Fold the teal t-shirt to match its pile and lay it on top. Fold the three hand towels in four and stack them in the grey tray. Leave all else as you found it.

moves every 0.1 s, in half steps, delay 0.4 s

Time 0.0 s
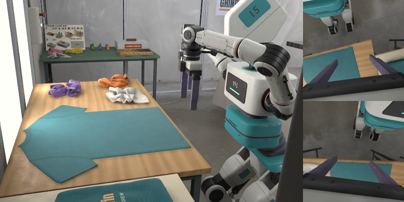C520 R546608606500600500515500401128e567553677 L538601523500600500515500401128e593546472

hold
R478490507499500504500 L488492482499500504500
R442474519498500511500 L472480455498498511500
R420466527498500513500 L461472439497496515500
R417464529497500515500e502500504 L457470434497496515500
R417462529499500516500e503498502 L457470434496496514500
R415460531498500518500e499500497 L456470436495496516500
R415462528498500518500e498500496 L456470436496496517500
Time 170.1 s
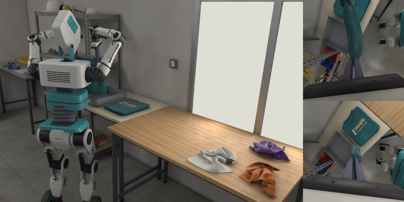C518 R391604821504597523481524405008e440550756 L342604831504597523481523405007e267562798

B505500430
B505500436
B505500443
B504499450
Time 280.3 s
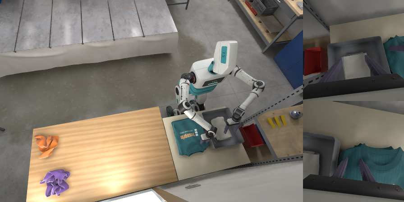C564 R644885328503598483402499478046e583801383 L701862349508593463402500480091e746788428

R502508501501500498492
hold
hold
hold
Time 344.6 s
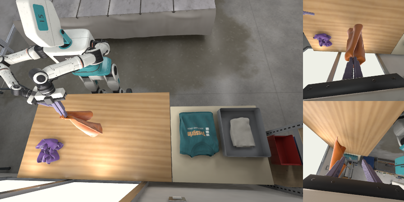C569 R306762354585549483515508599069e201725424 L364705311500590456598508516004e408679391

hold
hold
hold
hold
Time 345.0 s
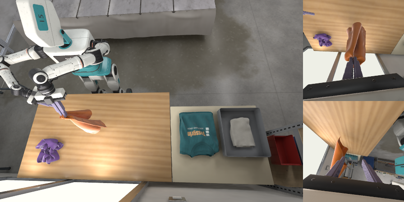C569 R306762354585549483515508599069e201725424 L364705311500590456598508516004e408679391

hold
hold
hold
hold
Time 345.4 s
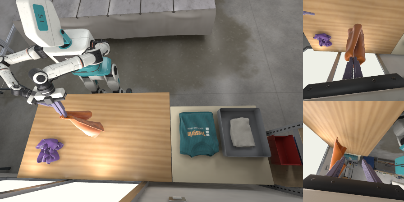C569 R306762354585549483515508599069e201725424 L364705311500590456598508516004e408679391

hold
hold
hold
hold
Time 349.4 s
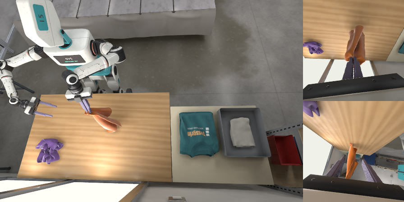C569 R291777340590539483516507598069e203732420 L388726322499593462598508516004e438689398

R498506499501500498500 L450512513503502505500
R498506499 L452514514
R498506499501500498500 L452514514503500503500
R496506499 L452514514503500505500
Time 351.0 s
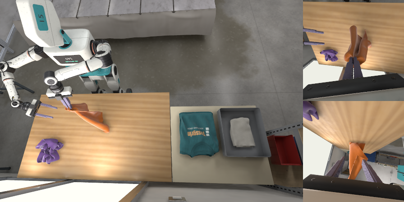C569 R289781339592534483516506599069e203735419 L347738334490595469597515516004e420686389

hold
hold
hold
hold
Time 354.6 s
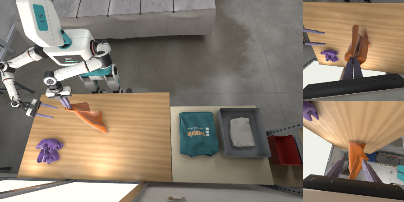C569 R289781339592534483516506599069e203735419 L346738334490595469597516516004e419686389

hold
hold
hold
hold
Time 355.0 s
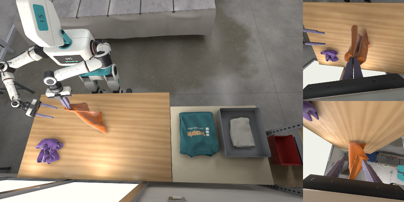C569 R289781339592534483516506599069e203735419 L346738334490595469597516516004e419686389

hold
hold
hold
hold
hold
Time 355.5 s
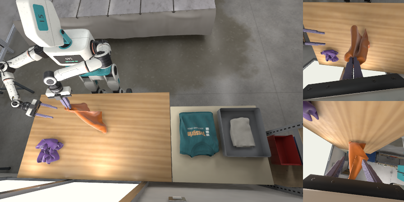C569 R289781339592534483516506599069e203735419 L346738334490595469597516516004e419686389

hold
hold
hold
hold
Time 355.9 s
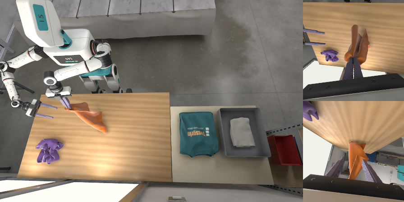C569 R289781339592534483516506599069e203735419 L346738334490595469597516516004e419686389

hold
hold
hold
hold
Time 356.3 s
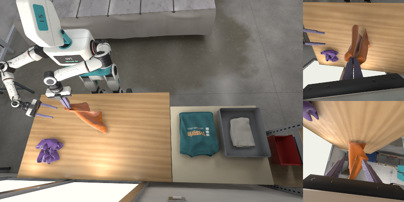C569 R289781339592534483516506599069e203735419 L346738334490595469597516516004e419686389

hold
hold
hold
R503500505 L502496507503502503500
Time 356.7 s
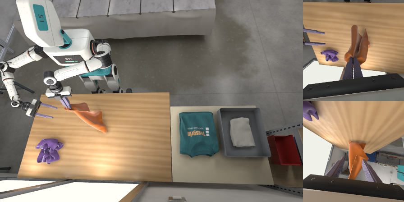C569 R289781339592534483516506599069e203735419 L346738334490595469597516516004e419686389

R505500512 L503494516506506506500
R509500518 L506492527508510509500
R514498521 L509490537512512510500
R517498524 L512492542513512512500
R517498524500500500497 L514494542513514512500
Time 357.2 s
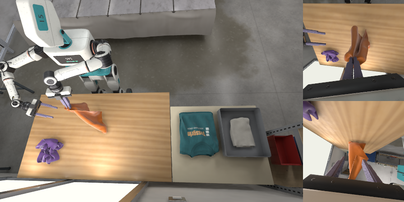C569 R290781340592534483516506599069e203735419 L346738335488595471597517516004e420686389

R519500525 L516496543511516512500
R519500525 L518498541510516509500
R522500524 L521500540510516509500
R524500524501500498497 L523500539509516511500
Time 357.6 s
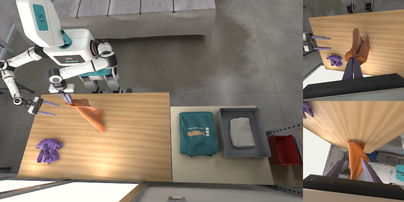C569 R293781346592534483516506598069e202735423 L349736344477595481597525508004e429690391

R524500522 L527502536507516511500e541518521
R525498520 L529502534505516510500
R525498520 L532500533506514508500
R523500520 L533502529504514508500
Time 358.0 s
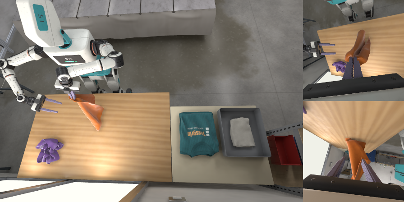C569 R298781351593534483516506598063e201735425 L354736353468594491595532498004e438695394

R519502514 L527504521503512505500
R513500511500500500497 L519504514503508505500
R506500506 L508500507501506503500
R503500503 L503500503
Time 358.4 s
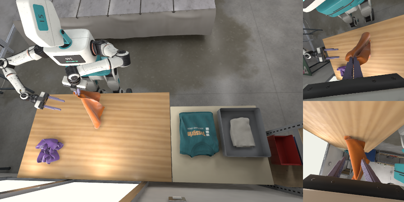C569 R303781355593533482517506598063e201735426 L360736360461592497592539489004e447699399

hold
L500500500
hold
hold
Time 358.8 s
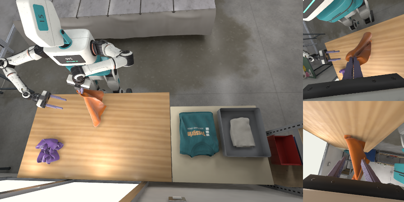C569 R305781357593533482517506598060e201735426 L363736362459591500590541486004e449701401

hold
hold
hold
hold
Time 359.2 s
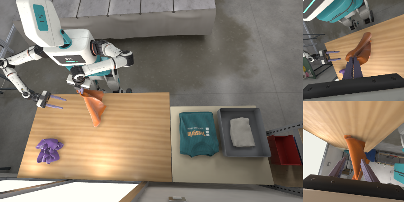C569 R306781357593533482517506598060e201735426 L363736362459591500590540486004e449701401

hold
hold
hold
hold
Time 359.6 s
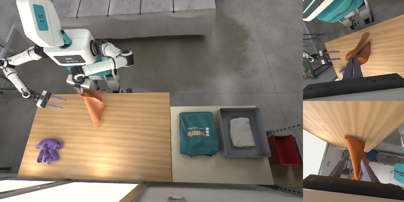C569 R305781357593533482517506598060e201735426 L363736362459591500590540486004e449701401

hold
hold
hold
hold
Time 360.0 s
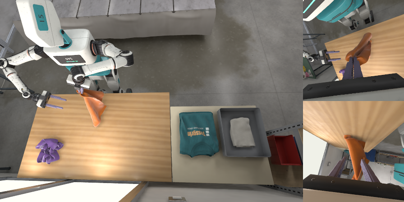C569 R306781357593533482517506598060e201735426 L363736362459591500590540486004e449701401

hold
hold
hold
hold
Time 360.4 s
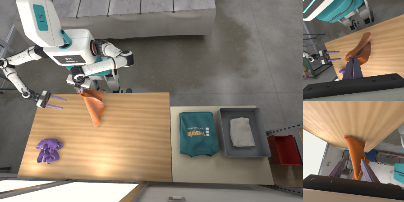C569 R306781357593533482517506598060e201735426 L363736362459591500590540486004e449701401

hold
hold
hold
hold
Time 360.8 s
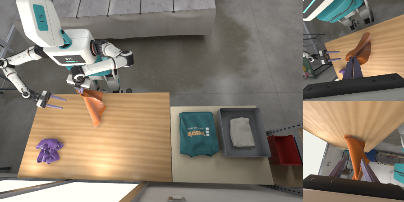C569 R306781357593533482517506598060e201735426 L363736362459591500590540486004e449701401

hold
hold
hold
hold
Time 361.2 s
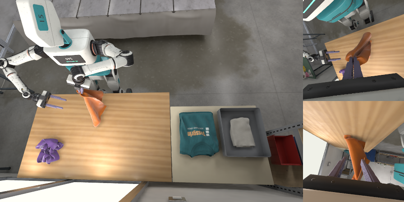C569 R305781357593533482517506598060e201735426 L363736362459591500590540486004e449701401

hold
hold
hold
hold
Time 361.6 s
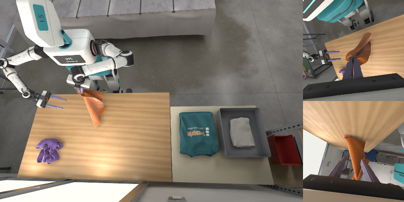C569 R305781357593533482517506598060e201735426 L363736362459591500590540486004e449701401

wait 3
R510500501501494498500e505498483
R522498503501488496500e510498469
R539496504501482496500
R549496505502476494497
R554496509504474495500
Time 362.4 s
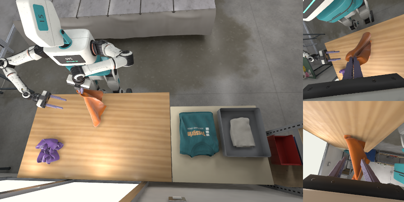C569 R305781357593533482517506598060e201735426 L363736362459591500590540486004e449701401

R554498509504474495500
R556498509502474494500
R555498511504476495500
R555498513503478497496
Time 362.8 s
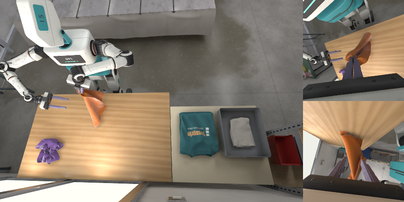C569 R313780358595530496503504600060e204736416 L363736362459591500590540486004e449701401

R554498515503478499494
R554498515503478499500
R552498514503480499500
R542500513501484498500
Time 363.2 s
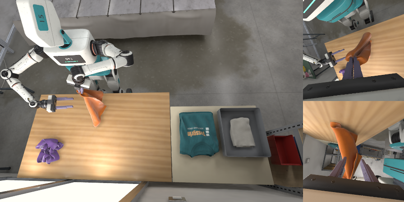C569 R327780360595526518481502598053e215739400 L363736362459591500590540486004e449701401

R531500510501490498500
R515500505
hold
R500500500
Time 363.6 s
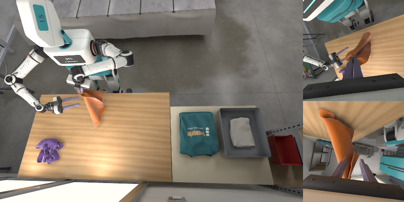C569 R337779363592525532467500594051e224741392 L363736362459591500590540486004e449701401

hold
R502500501500498500495
R508500501500496500500
R516500501501494498488
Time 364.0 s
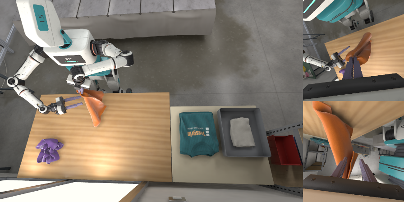C569 R341779365590524536463500593051e227742389 L363736362459591500590540486004e449701401

R524500503501490496500
R531502508501488496496
R537504510501488498500
R537504510501490498500
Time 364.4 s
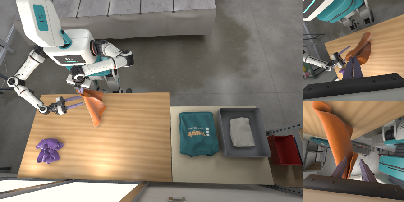C569 R343779365590524538461500592049e230742387 L363736362459591500590540486004e449701401

R536504513501494498500
R535506515500496500497
R533508517
R532508518500498500500
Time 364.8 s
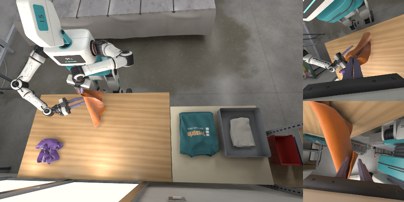C569 R349780366587521545454500589035e236744383 L363736362459591500590540486004e449701401

R531508520
R530508518
R525506514
R518504510
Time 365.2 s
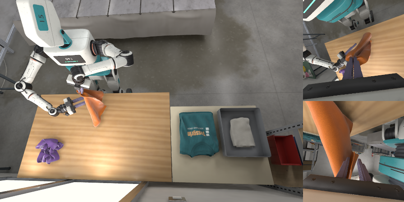C569 R357782370585521548450500587032e243746380 L363736362459591500590540486004e449701401

R509502505
hold
hold
hold
